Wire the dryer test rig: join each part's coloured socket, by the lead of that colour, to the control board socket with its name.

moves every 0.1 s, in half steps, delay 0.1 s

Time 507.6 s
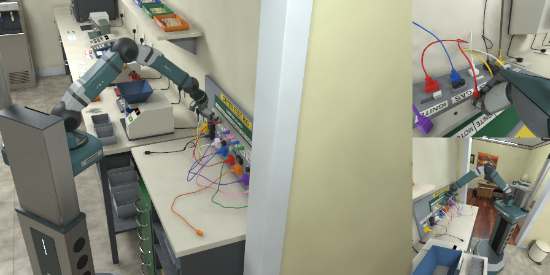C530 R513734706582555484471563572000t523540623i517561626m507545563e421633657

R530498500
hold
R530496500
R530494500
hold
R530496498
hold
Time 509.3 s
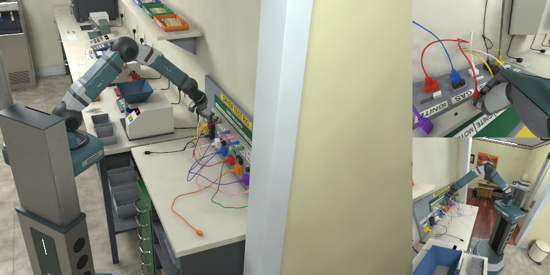C530 R513734706583554485472563573000t521539623i516561626m507545563e421632656

R491502495t500498500i500502500
R485502492502502502500t500496500i500504500
R478502491t498494500i500504499m500500502
R479502493502502502500t496493501i499502499m500500504
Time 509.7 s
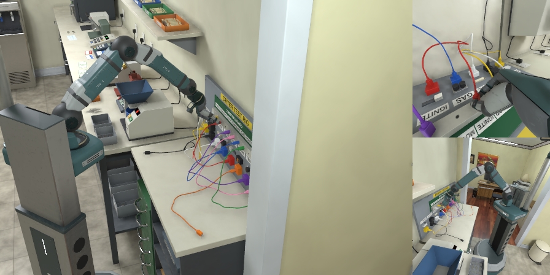C530 R510735704582555485472562573005t521535623i516565626m507545563e419630656

R481504493502502502500t495495501i499500499m500500505
R485504494m500499507
R491502497500502502500i500498500
R494502499m500501503
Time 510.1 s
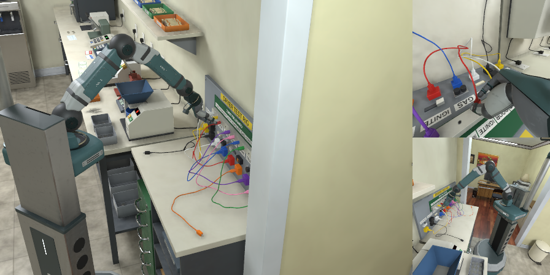C530 R506735703582556484473561574010t516530624i515565626m507544571e418629655

Rt499499500m499500503
Rm499500503
Rm499500503
Rm500500503
hold
Rm500500502
hold
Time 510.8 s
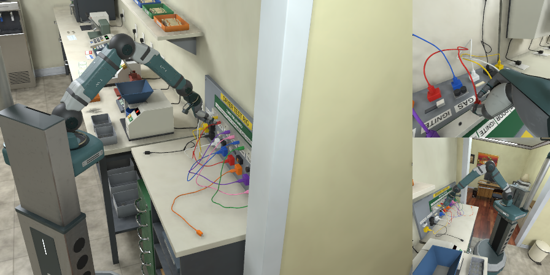C530 R506736703581556484472561575010t515529624i515564626m506543575e418629655

hold
R500504502
R498506502m500501500
R498506502
hold
Rm500501500
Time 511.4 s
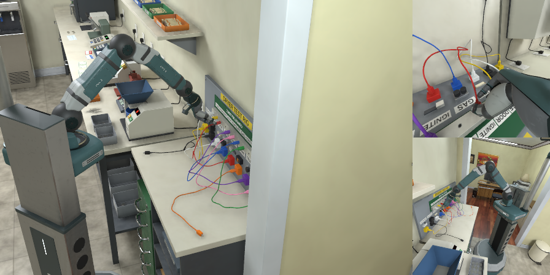C530 R506737704581556484472561575010t515529624i515564626m506543575e418629656

hold
hold
Rt500504500i501494500
hold
Rt500504500
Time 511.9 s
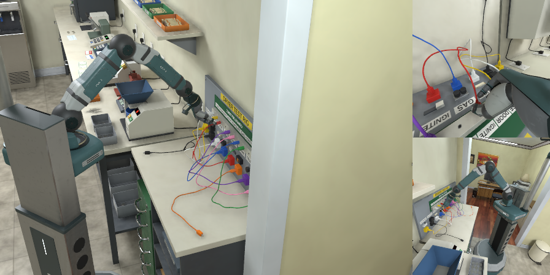C530 R506737704581556484472561575007t516531624i516561626m506544575e418629656

Rt500504500m499500500
Rt500503499i501494498m500500499
Rt501513495i502484494m500500497
Rt500503499i500495499m501500500
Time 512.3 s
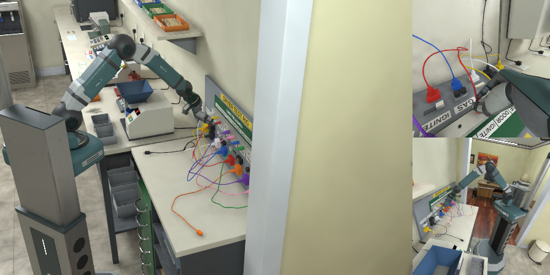C530 R506737704581556484472561575000t516536624i517555625m506543574e418629656

Rt501512496i502489496m500500499
Rt502521492i504480491m500500497
R504496499t502522491i504480490
R506494499t501517494i503484493m500500497
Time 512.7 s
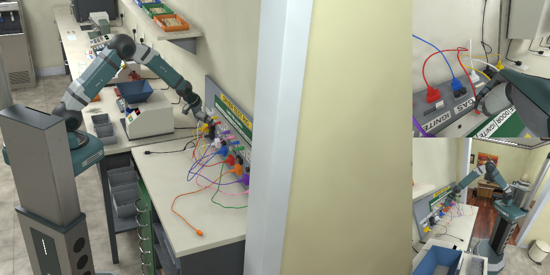C530 R506737704581556484472561574000t516537623i517553624m507543571e418629656

R506494499t501513496i502488495m500500497
R508494499t500509498i501492497m500500497
R512494500t500506499i501494498m500500497
R517494504t500504499i501495499m500500497
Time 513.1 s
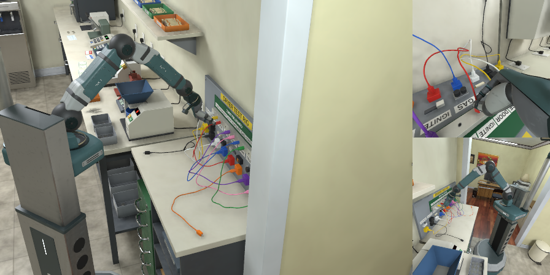C530 R506736703581556484472561574000t516538623i516554625m507544568e418629655

R521496505t499503499i500496499m500501498
R523496505t499502499i500498499m500501500
R527494506502502498500t498502500i500499500m500500502
R531494507i500500501m500499503
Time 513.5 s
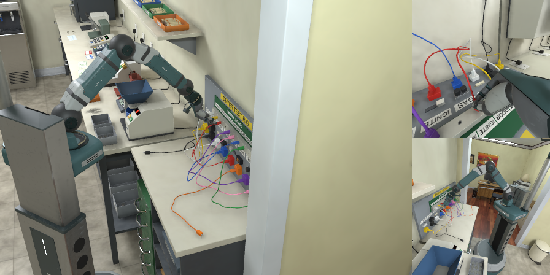C530 R507735703581557484472561574000t517537624i517552624m507544565e419630656

R533496507t498501500i499501501m500499503
R535498505i499500500m500500503
Rt498502499m500500503
R537498503
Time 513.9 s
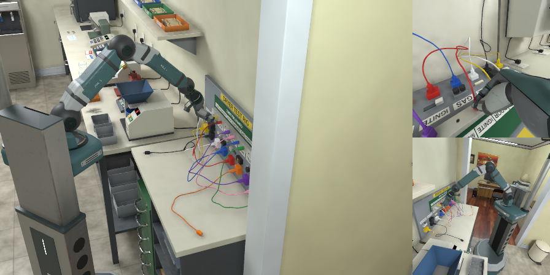C530 R508734704580557483472561574000t517537624i517552625m507543569e419631656

Rm500500502
R536498501t498501500
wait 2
R524500500
R512502498m500500501
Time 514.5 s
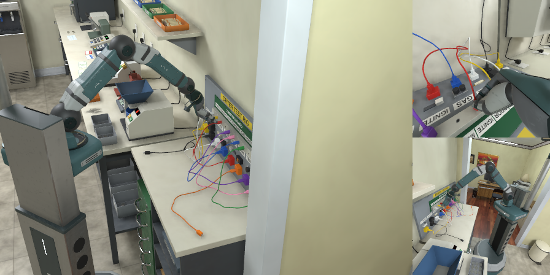C530 R508734704580557483472561574000t517538624i517553625m507544572e419630656

R506504497501498496500
R501504496
R501502496i500499500
R502502498
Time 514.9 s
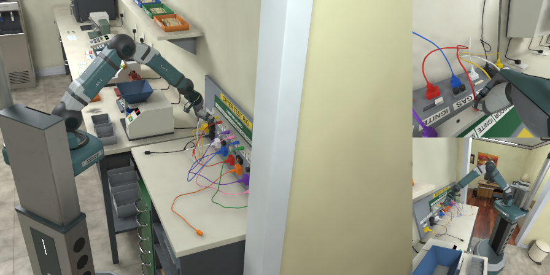C530 R507735704582556484473561574000t516538624i516554625m507543572e418629655

hold
hold
R500500498
Rt500498500i500501500
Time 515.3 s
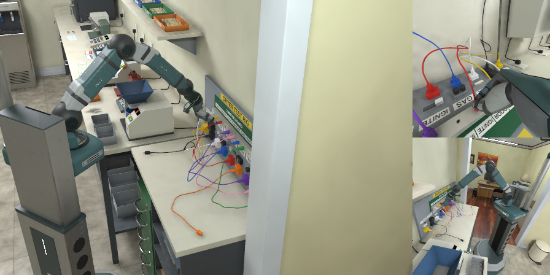C530 R507735704582556485473561574000t516537624i516554626m507544572e418629655

R499504496t499495500i499506500m500500501
R499506496t500492500i499509500m500500502
Ri499508500
R498502498t500496500
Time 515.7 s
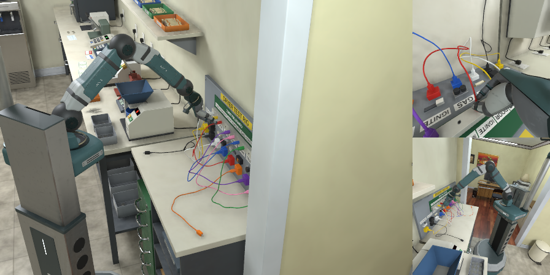C530 R507735704582556484473561574003t515533624i516559626m507544573e418629655

hold
hold
Rm499500500
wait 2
R486486500t500498500i500502500
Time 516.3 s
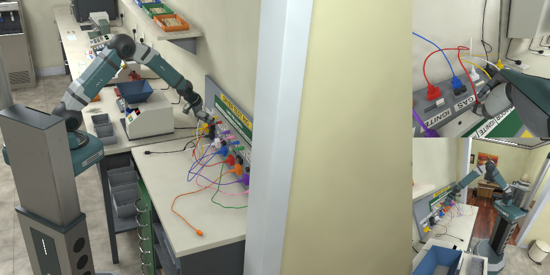C530 R507736703582556484473561574009t515529624i515564626m506543574e418629655

R472474500500500502500
R456466505503506508500
R447470508507516517500
R453486511510528525500
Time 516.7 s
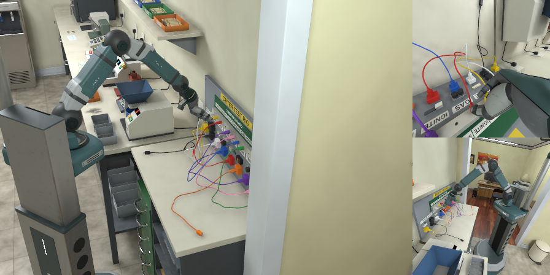C530 R498730704577561482473557578012t515528624i515565626m506544574e412623654

R464504516510536529500
R470516517511542531500
R472518516509544531500
R474516514506544529500
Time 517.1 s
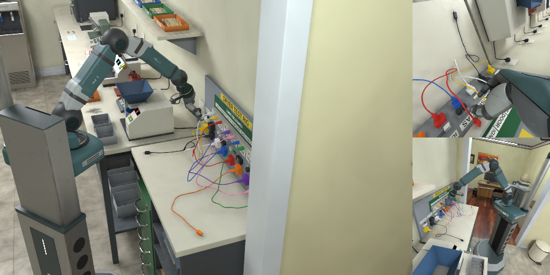C530 R490732707554577468486546588012t515527624i515565626m506544574e412625656

R474518514506544527500
R474520516504546526500
R474518516504546526500
R474518514502546524500
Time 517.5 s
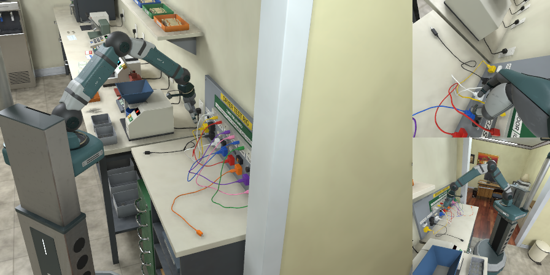C530 R484737709525587457508543590012t515527624i515565626m506544574e414629660

R473520512501548522500
R473520512499548522500
R473520512497548521500
R473520512497548519500
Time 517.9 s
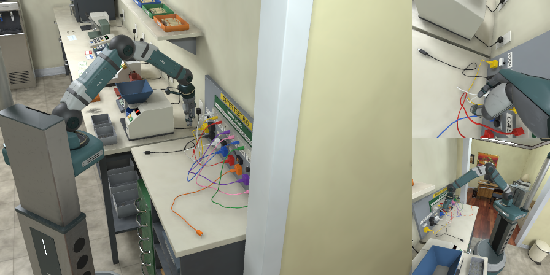C530 R477741712494588453532546583012t515527624i515565626m506544574e417634663

R475522512495548519500
R475520510492550517500
R475522510492550515500
R473522510490550516500
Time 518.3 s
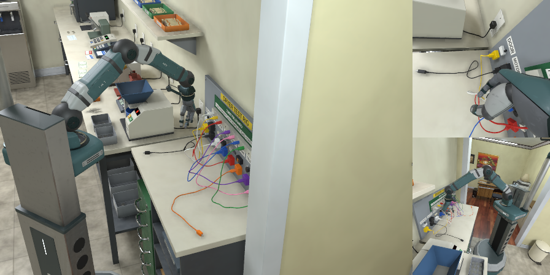C530 R471745714469584455550554567012t515527624i515565626m506544574e419637666

R471520510488550514500
R471522510488548512500
R473522508486548512500
R473522508485550510500
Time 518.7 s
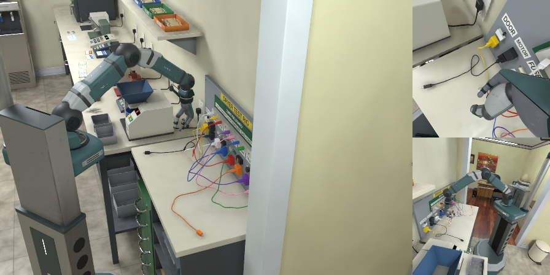C530 R464749716446576464564565541012t515527624i515565626m506544574e420642669

R471522508483550509500
R469522509483548507500
R469522509481548507500
R469522507479548505500
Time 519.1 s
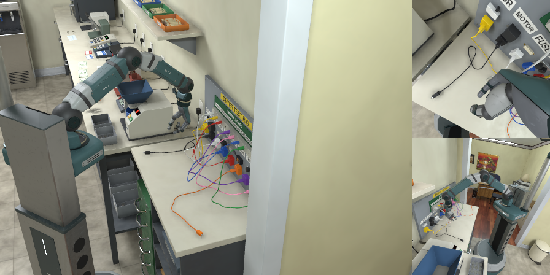C530 R457754718431569478569572508012t515527624i515565626m506544574e421647673

R469522507476548504500
R469520509476546502500
R467522509474546500500
R467522509473546498500
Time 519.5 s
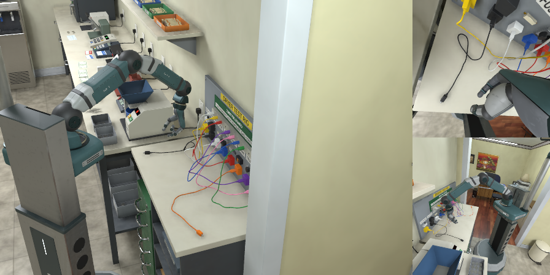C530 R449759721423564494562571466012t515527624i515565626m506544574e420653677

R467520509471544496500
R465520511471542496500
R465522511469542495500
R463520512469540493500
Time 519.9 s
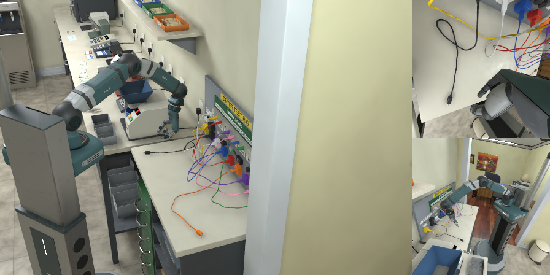C530 R442763724425566504548558434012t515527624i515565626m506544574e418659682

R463520510466540489500
R463520512466538487500
R463520512466536487500
R463520512465534485500
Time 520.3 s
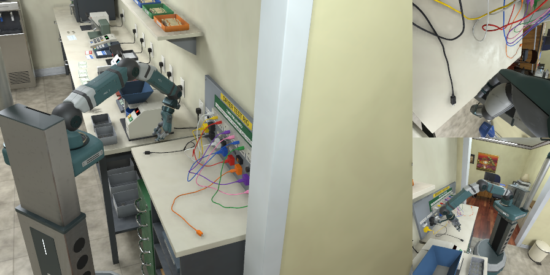C530 R434768726433574506530535411012t515527624i515565626m506544574e414666688

R465520511465532483500
R469520511467528483500
R471524510471524484500
R477532509478518485500
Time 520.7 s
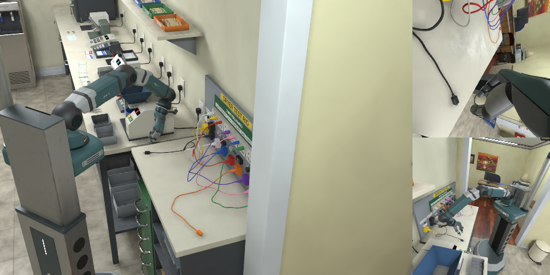C530 R427773729445583500513509401012t515527624i515565626m506544574e410676693

R485540506484512490500
R492536503491506495500
R498528500
R502516498
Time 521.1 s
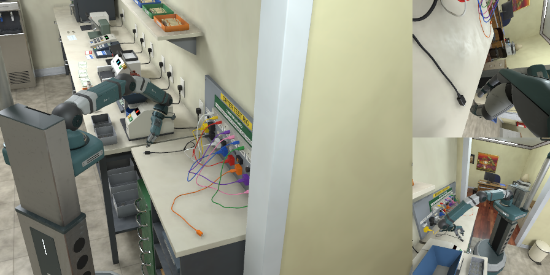C530 R425780729449586496508500400012t515527624i515565626m506544574e409685695

R502508498
hold
hold
R500500500
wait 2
R500518500
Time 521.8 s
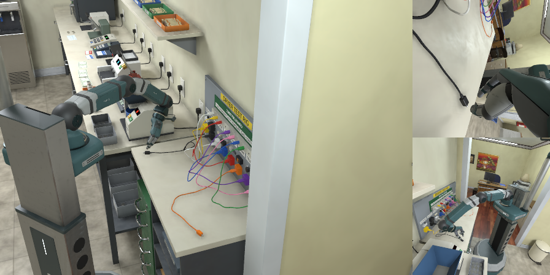C530 R425781729449586497508501400012t515527624i515565626m506544574e409686695

R500534500
R500540500
R500538500
R500530500
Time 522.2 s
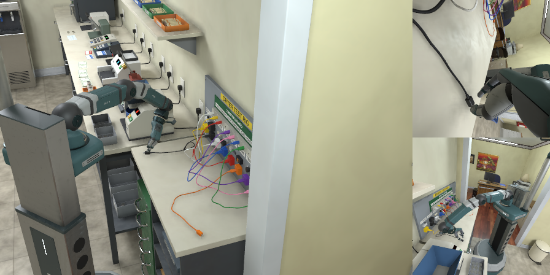C530 R425788729449586496508500400012t515527624i515565626m506544574e409695694

R500520500
R500512500
hold
hold
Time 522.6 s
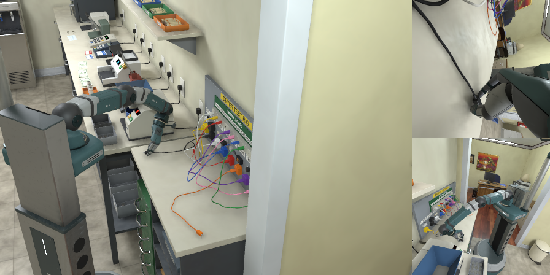C530 R425791729449586496508500400012t515527624i515565626m506544574e408698694

Rt500505500i500495500
hold
Rt500505500i501494500
R502506500t500504500i501492499
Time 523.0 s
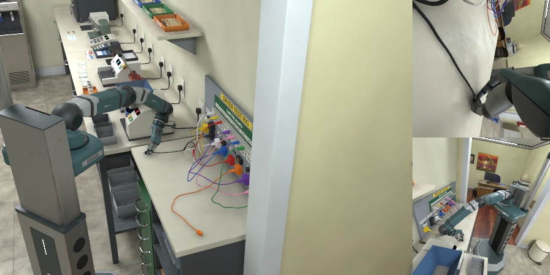C530 R425791729449586496508500400007t515532624i515564626m506543574e408698694

Rt500504500i501492499
Rt500504500i501491499
Rt500504500i501491499
Rt501504498i502491497
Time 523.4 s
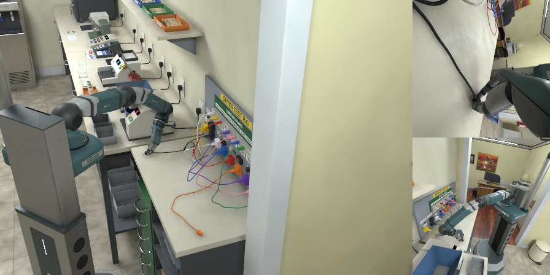C530 R425791729448586496508500400003t515535625i515561627m506543574e408698694

Rt501514495i503482493m501500497
Rt503523490i505474488
Rt503525490i505473488m500500497
Ri505473488m500500497
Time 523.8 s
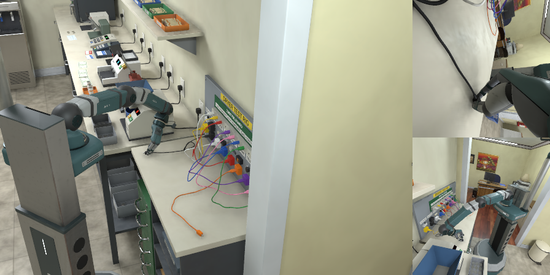C530 R425791729448586496508500400000t515536624i516559626m507544572e408698694

Rm500500497
Rm500500497
Rm500500497
R500504502
R500488502m500500497
R502468500502498502500
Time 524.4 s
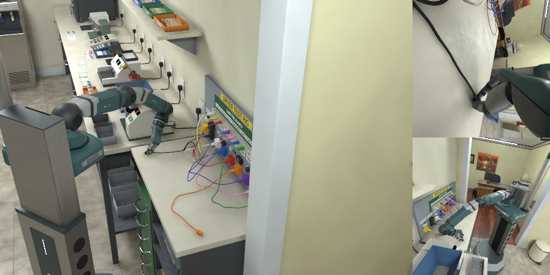C530 R425791729449586496508500400000t515537624i516559626m506544567e408698694

R507446491511492508500t502521492i504476490m500500497
R513436480522482515500t501513495i502483494m500500497
R517444475529474520500t501511496i502485495m500501498
R518460473532470522500t502514495i503483494
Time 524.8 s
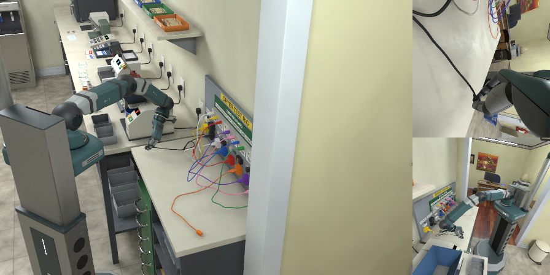C530 R427780727442582501516512402001t515536624i516559626m507544563e412677692

R518468473534466521500t502518493i503481492
R518470473535464521500t503520492i504479491
R517468475533464519500t503523491i505476490
R517470475533462515500t503525489i505474488
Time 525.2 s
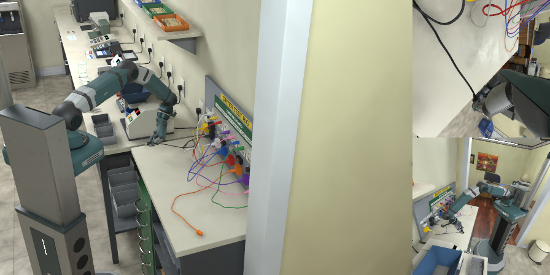C530 R430773721429571504535540415001t515536624i516559626m507545563e415663686

R517470477532462513500t503525490
R517468475530460514500
R515468476530458512500
R515470478530458510500
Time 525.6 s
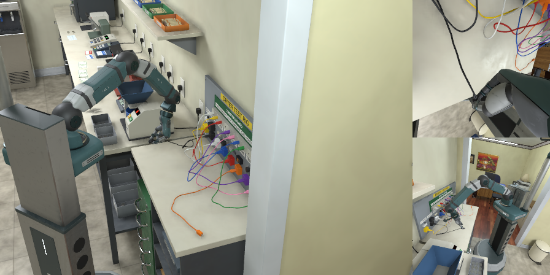C530 R434766715422562498551562440001t515536624i516559626m507545563e416652680

R515470478529456508500
R515470478527456506500
R515468478527456504500
R517468479525454504500
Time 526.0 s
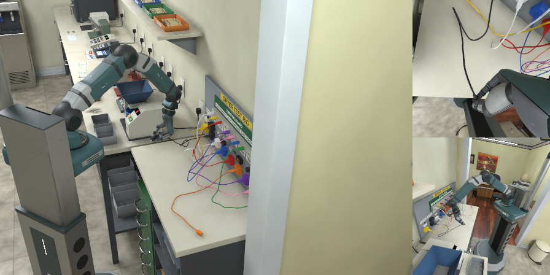C530 R437760711421560487561573469001t515536624i516559626m507545563e416645675

R519468479525452502500
R521470481522452501500t502522491i504477490
R530472481522452499500t502518493i503480492
R536474484522452497500t502517494i503481493m500500499
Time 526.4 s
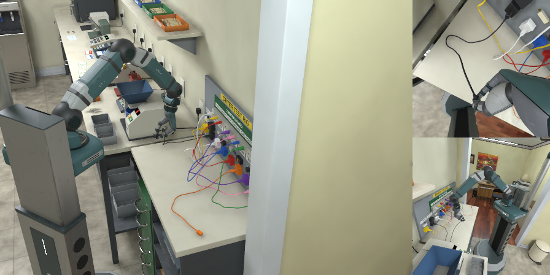C530 R442752705428563470564577509001t515536624i517559626m507545563e415636668

R542474486520452497500t502511497i502487496
R545476487518452495500
R547476487517450493500i501487495
R549476487517450491500
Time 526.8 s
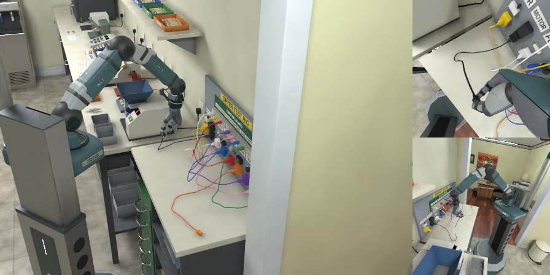C530 R452747701444571457557571542002t516535624i516559626m507545562e416633664

R547478487515450490500t502515495i502485494
R547478487513450490500t502512496i502488496
R545476487510450488500t501512496
R544476485510450486500
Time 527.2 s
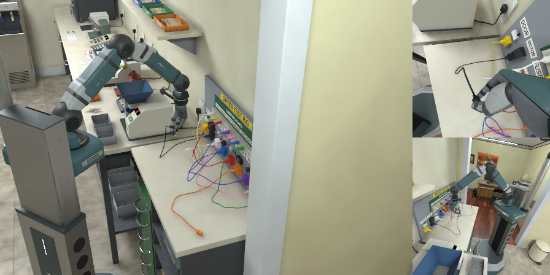C530 R463743698467579448541562567002t516535624i516559626m507545562e416630660

R544478485508450485500
R542478486506450485500
R544480485506450483500
R544478483503450481500
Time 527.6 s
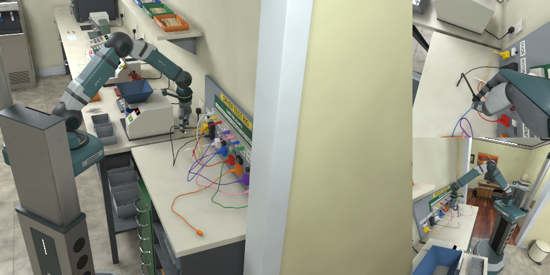C530 R472739695493584446522555581002t516535624i516559626m507545562e415628657

R544478483501450482500
R544478483499450482500
R544480483499452480500
R544482481497452478500
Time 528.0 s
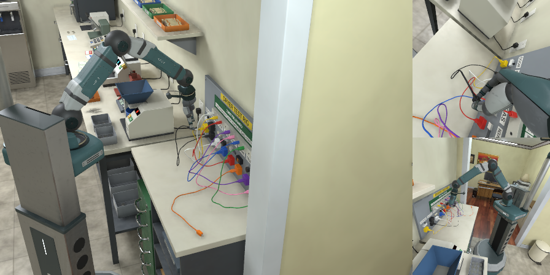C530 R484734692527583451495552585002t516535624i516559626m507545562e414624652

R545480479497452478500
R548482481494454477500
R551492486493458479500
R553504492493464481500
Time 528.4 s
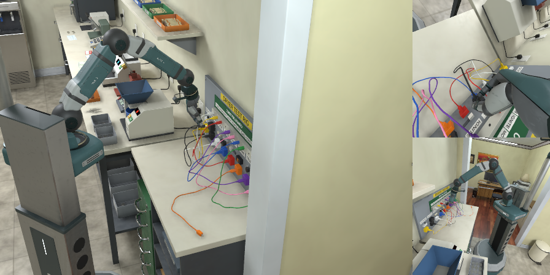C530 R495730689555575463475557578002t516535624i516559626m507545562e414623649

R551520501494478487500
R544528508
R534524509
R523514507
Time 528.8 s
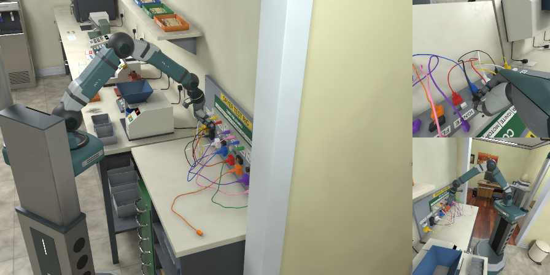C530 R506734689565569469469561573002t516535624i516559626m507545562e420629651

R511506504
R504502501
hold
R500500500
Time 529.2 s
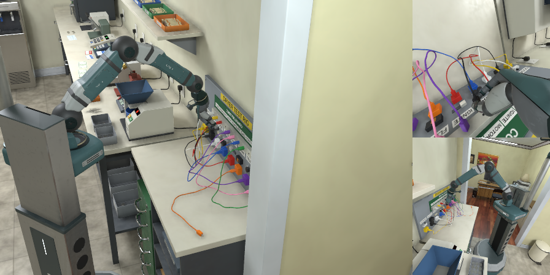C530 R508735690565569469470561573002t516535624i516559626m507545562e421630652

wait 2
R505500503
R511498506
R518498509
R522498509
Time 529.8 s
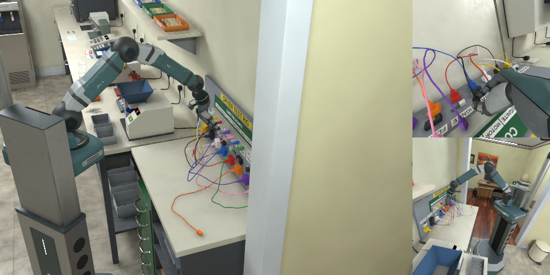C530 R509735691565569469470561573002t516535624i516559626m507545562e422631652

R519500507
R515500506
R511500504
R509498503
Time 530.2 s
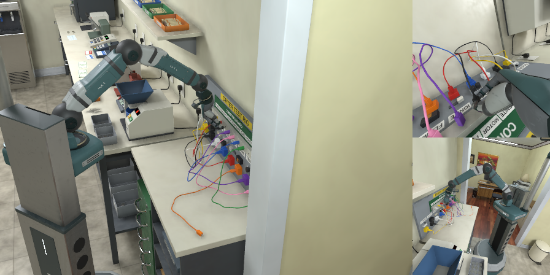C530 R514735693565569469470562573002t516535624i516559626m507545562e424634653

R507498503
R507500503
R509500503t502515495i502485495m500500501
R510500502498498500500t502517493i502483493
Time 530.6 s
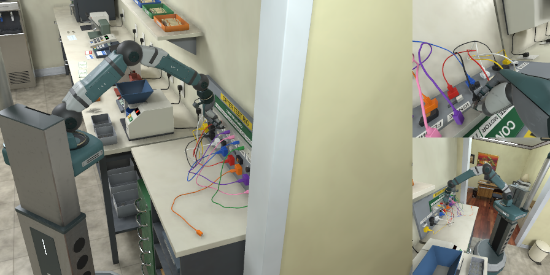C530 R514735693565569469469562573002t517535624i516559626m507545562e425635654

Rt502520492i503480492
Rt501521491i504477490
R508500501t500523491i504474489
Rt500523490i505473488
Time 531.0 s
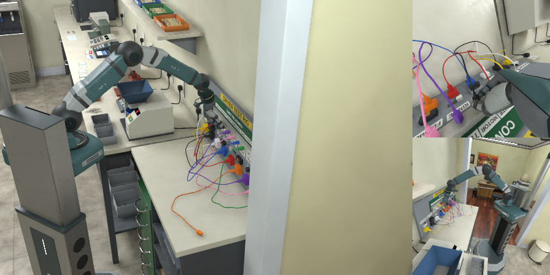C530 R515735693565569469468562572000t518537624i516559626m507545563e425636654

hold
Rt500526488i505471486
R510498500500500500500t500527487i506469485
R514498500498498500500
